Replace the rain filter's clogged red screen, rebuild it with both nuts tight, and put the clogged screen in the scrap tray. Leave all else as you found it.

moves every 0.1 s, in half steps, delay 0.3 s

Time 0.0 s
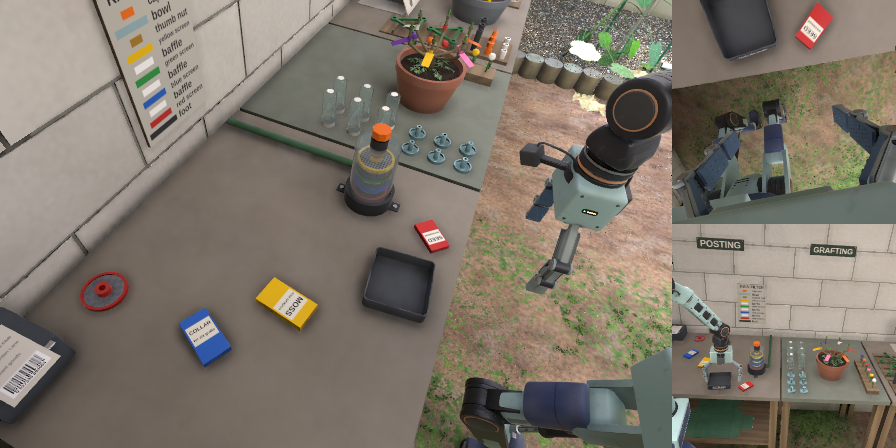C551 R590625342500600500529500596138e617492288

hold
B501497500
B503491500
B506483500
B508476500
B510471500
B510471500
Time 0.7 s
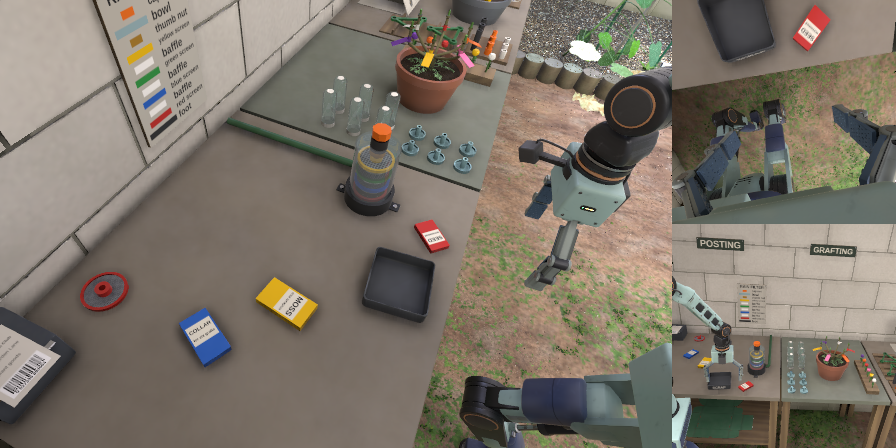C551 R589625345500600501529499596138e617492289

B509473500
B507480500
B504488500
hold
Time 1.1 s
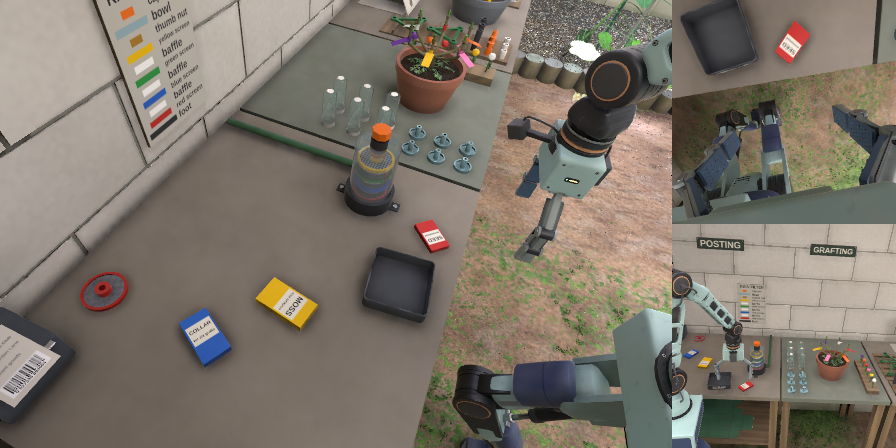C551 R589625358500600500529500596138e617492302

hold
hold
hold
hold
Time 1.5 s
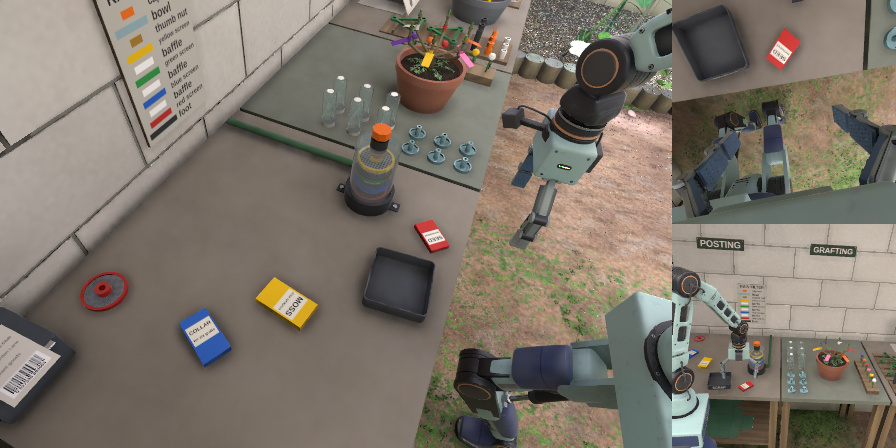C551 R589625363500600500529500596138e616492308

R492480506500512500497
R482462514500528500489
R469460525500548500500
R456468534500566500486
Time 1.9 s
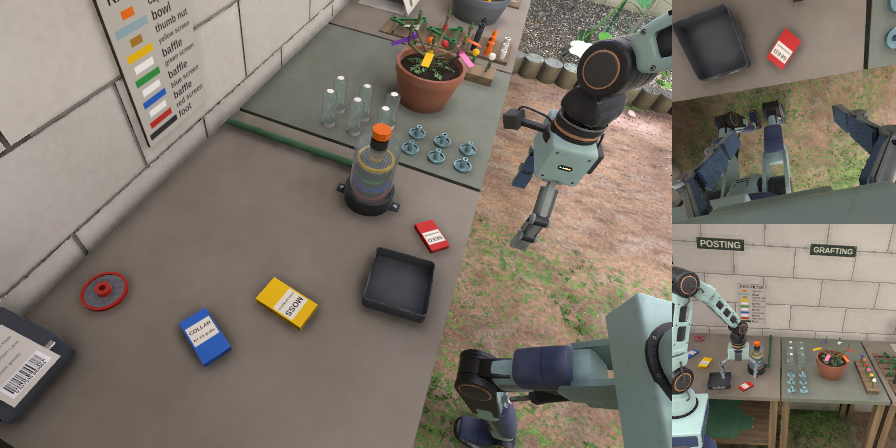C551 R589625363500600500530500595138e616492308

R450474540498578499500
R448478540500582500488
R448478540500582500500
R448478540500582500488
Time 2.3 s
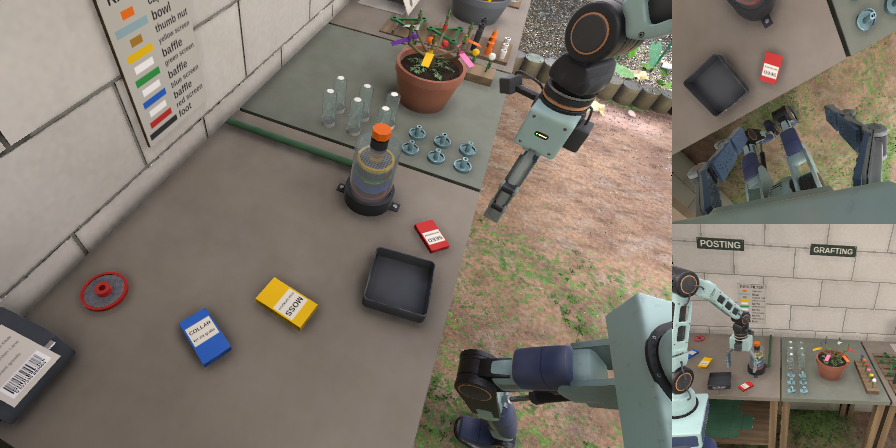C551 R581616369500600500565500576118e616492307

R445478541500582500500
R447478542502580501488
R447476542502582501500
R445476541502584501488
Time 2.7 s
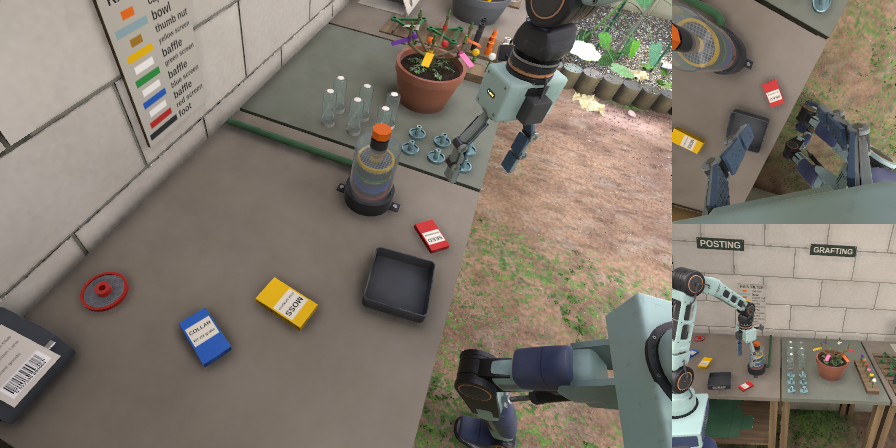C551 R570611378500600500597500523101e609494313

R447478542502582501500
R448478540502582501488
R448478540500582500500
R448478540500580500489
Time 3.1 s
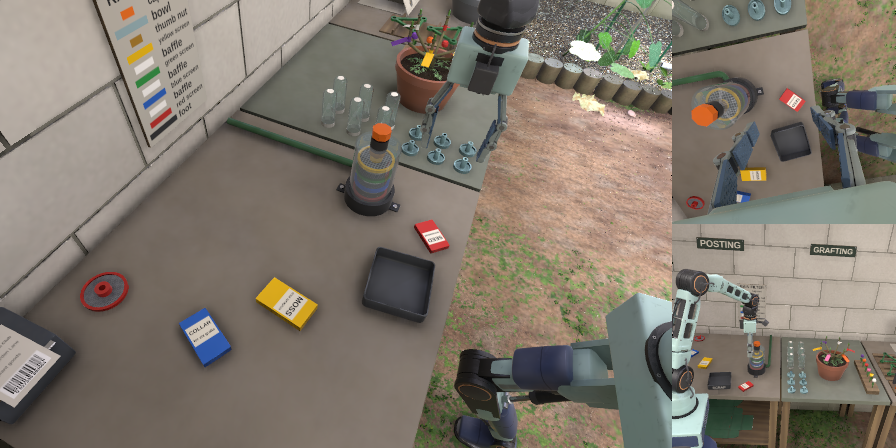C551 R558606387501600500592500462083e600498318

R447478542502582501500
R447478542502582501489
R447478542502582501500
R450482538502578501492
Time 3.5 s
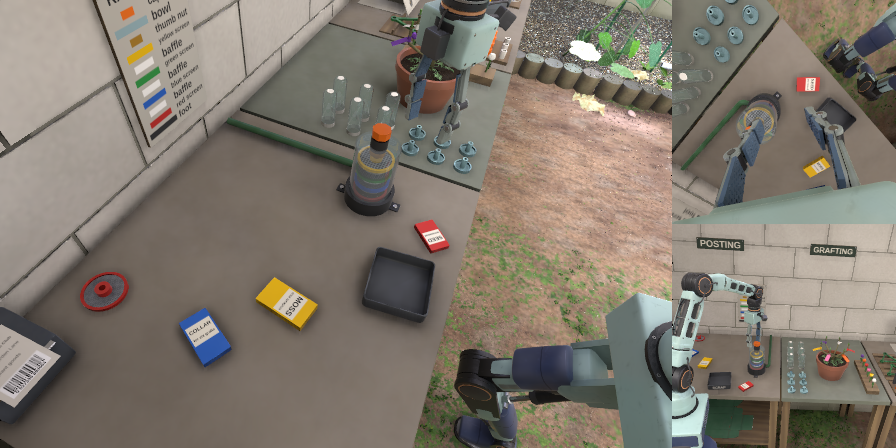C551 R546601395501600499553499415066e590504323

R456490534502570501500
R466502528502554501500
R481514516501532502500
R492518506
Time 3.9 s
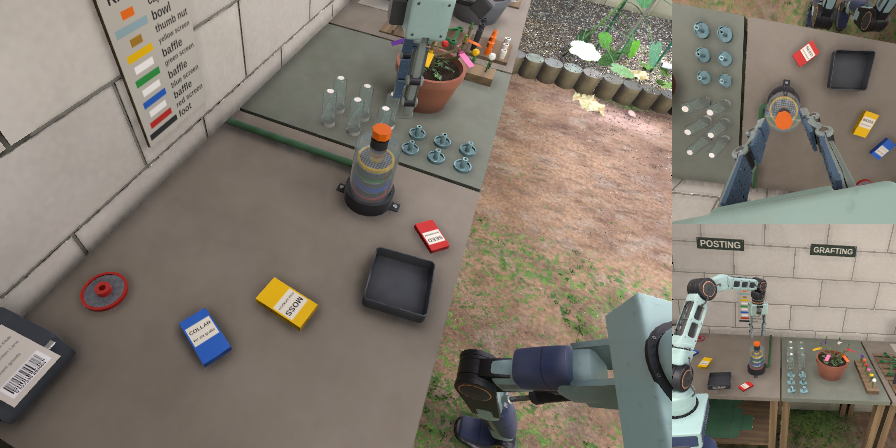C551 R535597404501600500496500400052e580512328

R500512500500502500500
R500506500
hold
hold
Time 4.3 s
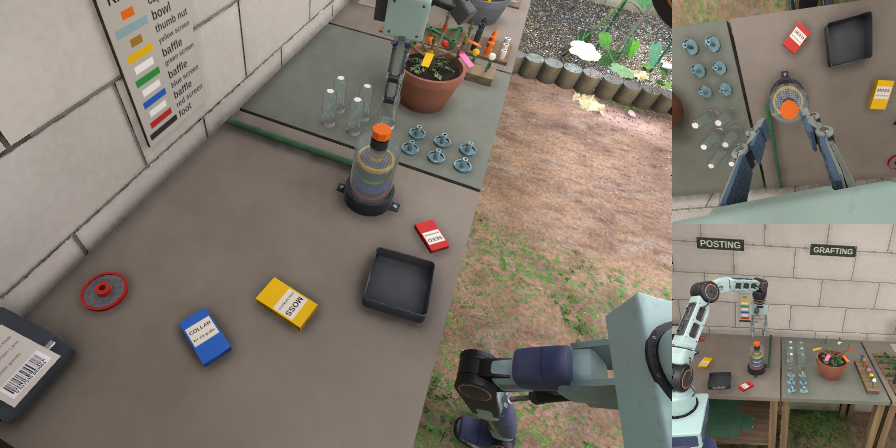C551 R531599407500600500476500403052e575518331

R497516495
R492532490
R493544488
R494548490
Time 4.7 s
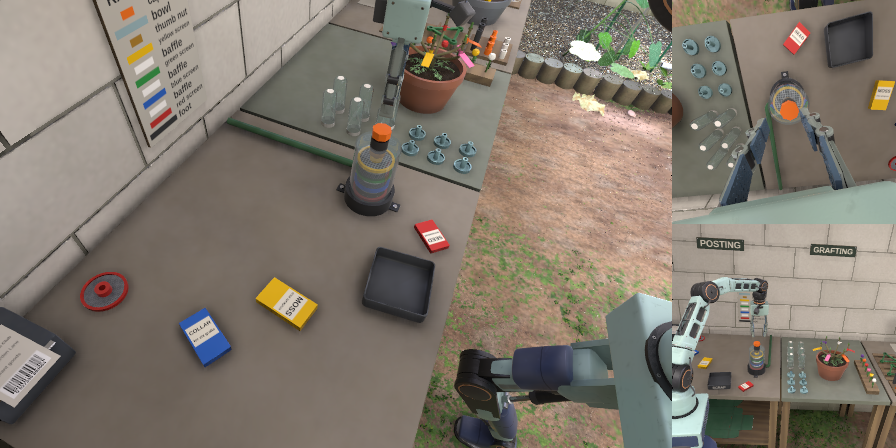C551 R531600407500600500476500403052e575518332

R497544497
R500536500
R502524501
R500516500
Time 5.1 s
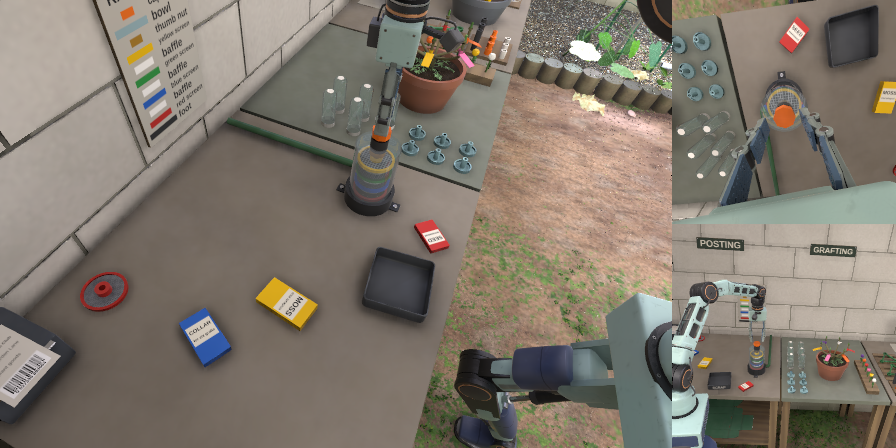C551 R530610404501600500476500403052e573519331

hold
hold
R500500500500500500477
hold
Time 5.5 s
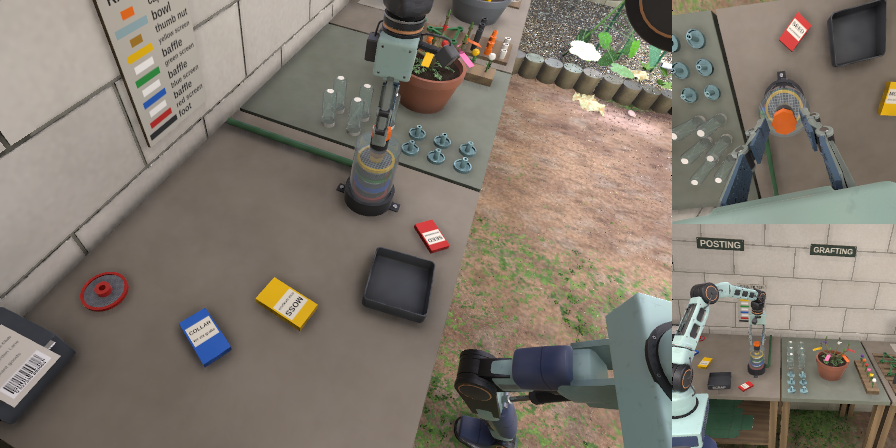C551 R530615405500600500476500403052e572521331

hold
hold
hold
hold
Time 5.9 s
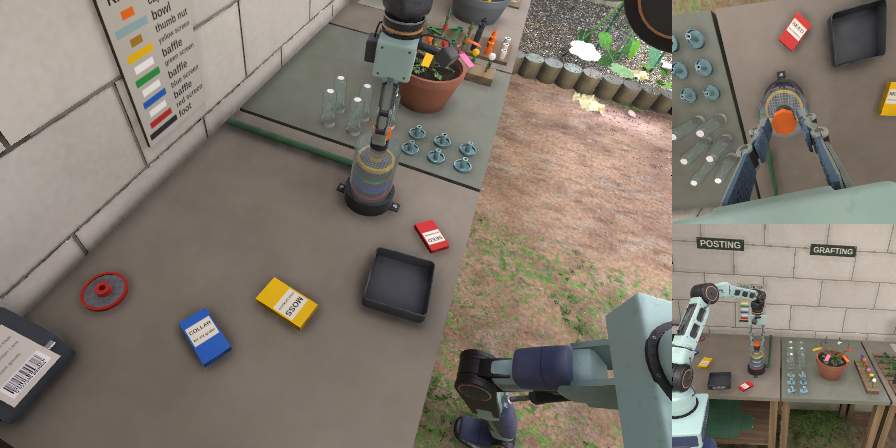C551 R530615404500600500476500403038e572521331

hold
R500498500502500501490
hold
hold
R500498500500500500500
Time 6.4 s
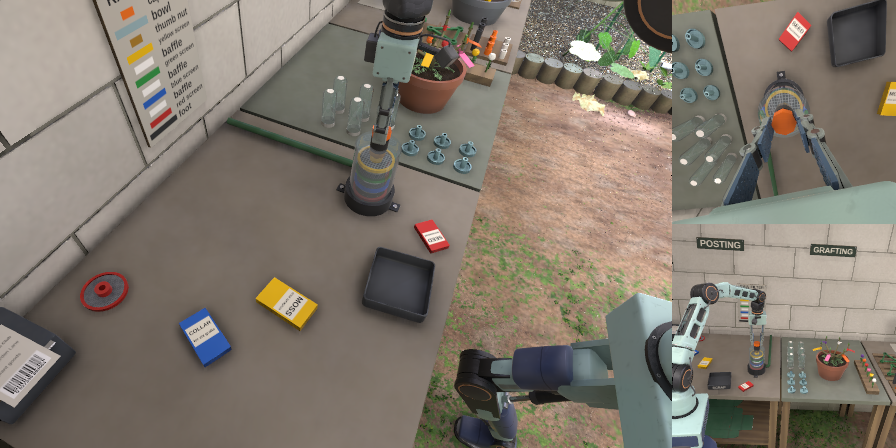C551 R530615404500600500476500403036e572521331

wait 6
R500496500
hold
hold
R500496500500454500500
R500496500500408500500
R500496500499388502500
R500496500499390502500e528490520
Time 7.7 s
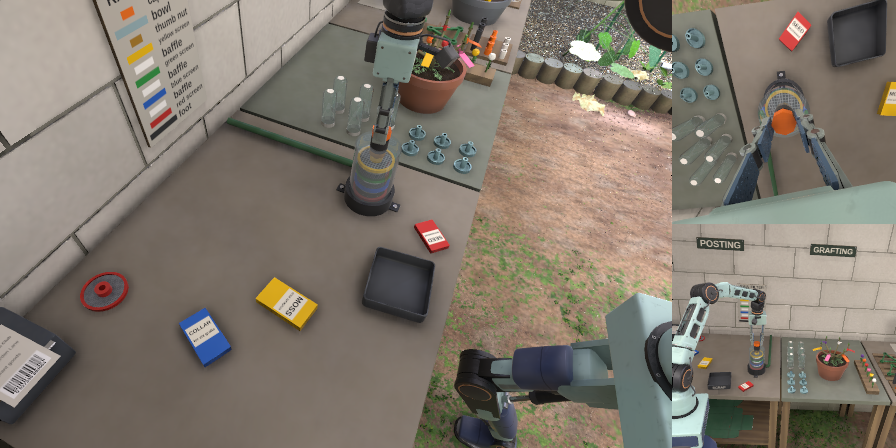C551 R530615404500600500476500403036e572520331

R500496500499390502500
R500496500499390502500
R500496500498390501500
R500496500498390499500
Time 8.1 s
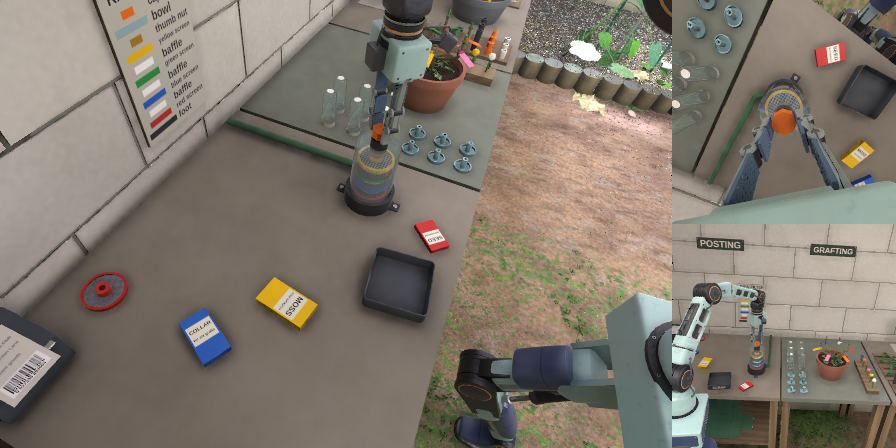C551 R530615404501600500549500413036e576519334

R500496500500388500500
R500496500500388500500
R500496500498390499500
R500496500498388499500
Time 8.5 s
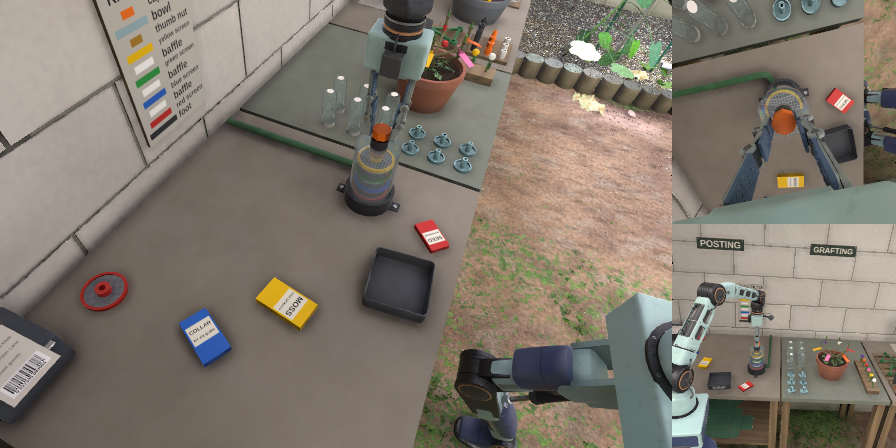C551 R530615404500600500597500477036e581518338

R500496500498388499500
R500496500499390502500
R500496500499392502500
R498496499499390502500
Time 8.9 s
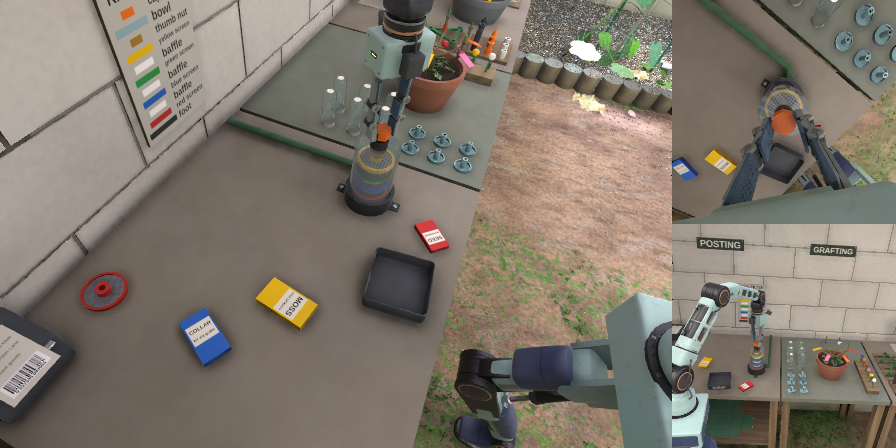C551 R530615404500600500582500557036e585518341

R498496499498388501500
R498496499498390501500
R498496499498390501500e523508523
R498494499498390501500
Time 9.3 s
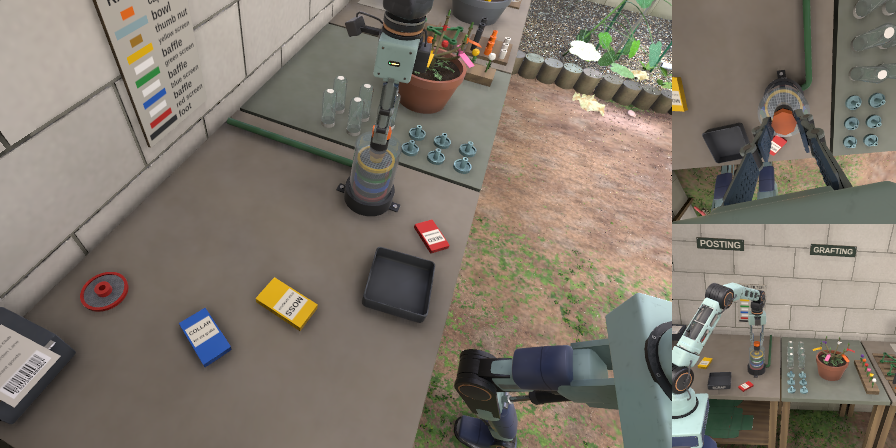C551 R530614405500600500513499599036e589518344

R498494499498388501500
R498494499498390499500
R498494499498390499500
R498494499498398499500
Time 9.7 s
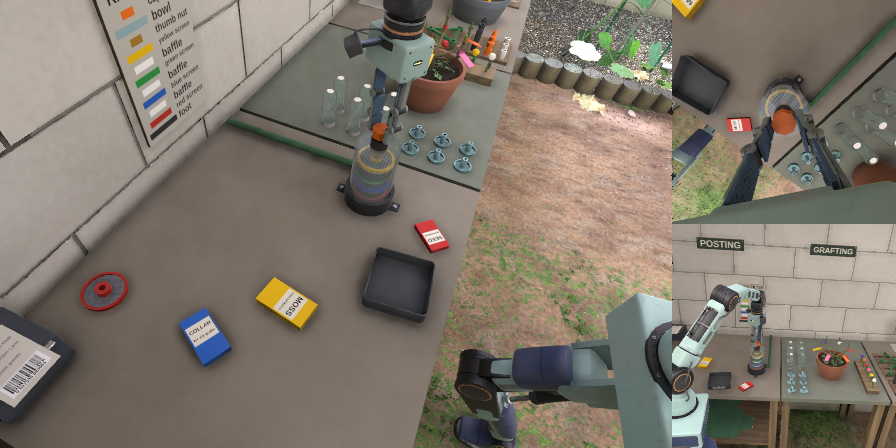C551 R530614405500600501435500576036e593519348

R498494499498436499500
R498494499498476499500
R498494499500496500500
hold
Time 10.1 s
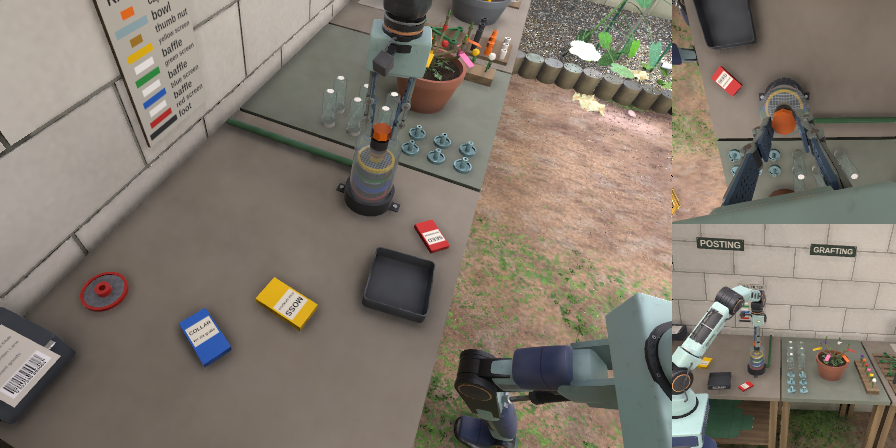C551 R530614405500600500400500506036e597521352

hold
R500500500500500500500
hold
hold
hold
R500500500500500500500
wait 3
R500500500500500500512
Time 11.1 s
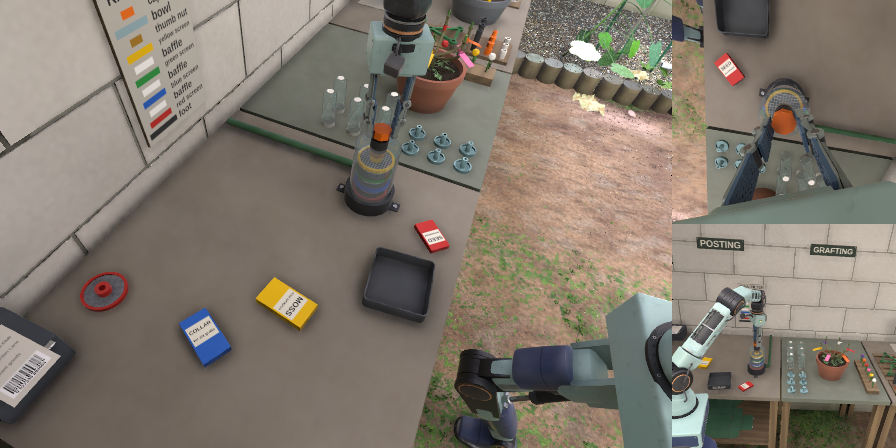C551 R530614405500600500400500494036e597522353

R500498500500504500500
R498496499500514500500
R499496498500550500500
R501498498500588500500
R502500501500606500500
R500500500500610500500
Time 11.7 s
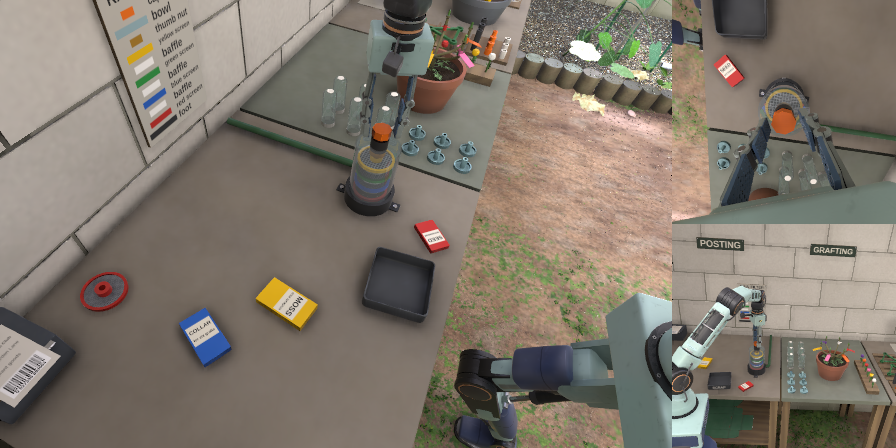C551 R530614405500600500400500499048e597521353

R498500499500610500500
R500500500501610498500
R502500501501608498500
R500500500500610500500
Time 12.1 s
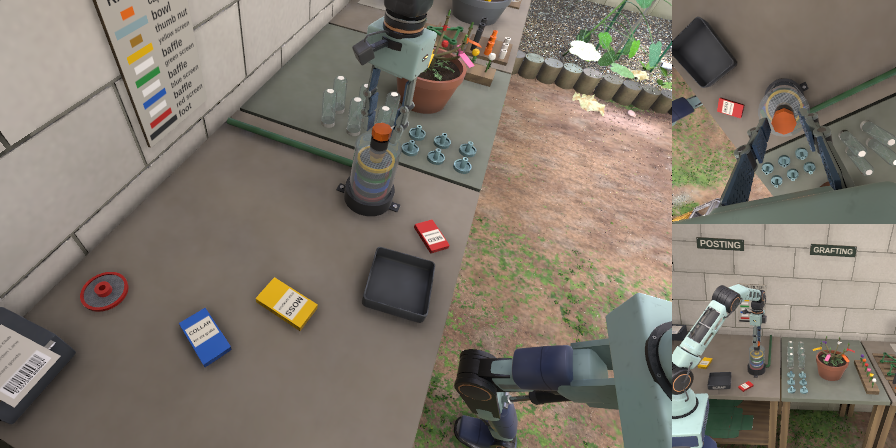C551 R530614405500600500425500566048e594519349

R500500500500610500500
R500500500501610498500
R500500500501610498500
R500500500500610500500
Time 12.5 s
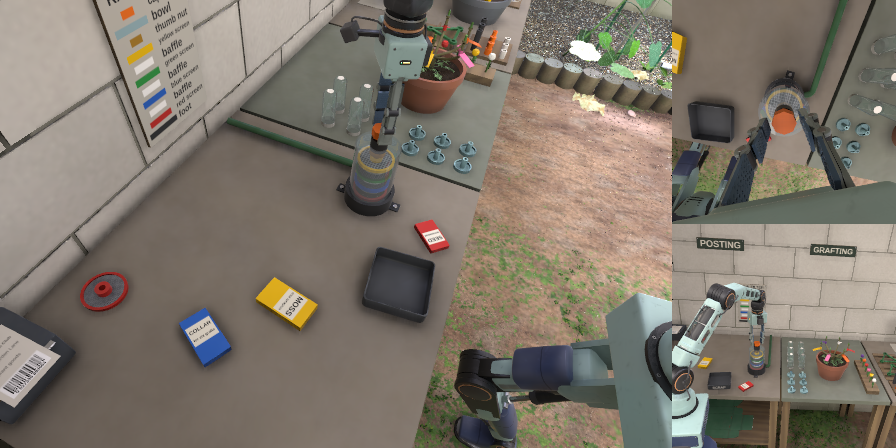C551 R530614404500600500498500600048e589518345

R500500500502610501500
R500500500502610501500e487498488
R500500500500608500500
R502500501500608500500
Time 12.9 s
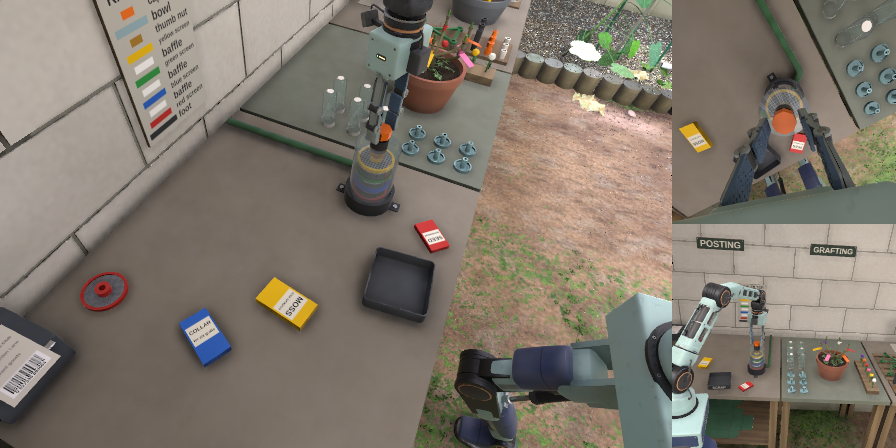C551 R530614404500600500572500569048e585518341

R500500500501610498500
R500500500501610498500
R500502500500610500500
R500500500500608500500
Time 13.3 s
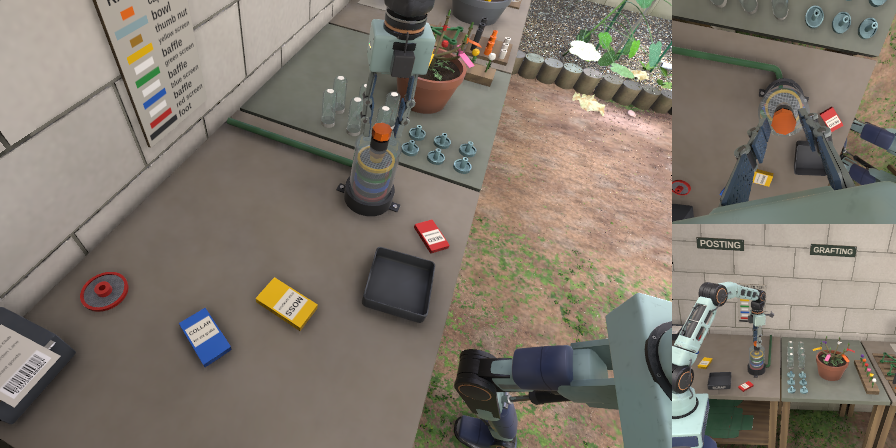C551 R530614405500600500600500494048e582518338

R500500500500610500500
R500502500500610500500
R500502500501610498500
R500500500501602498481
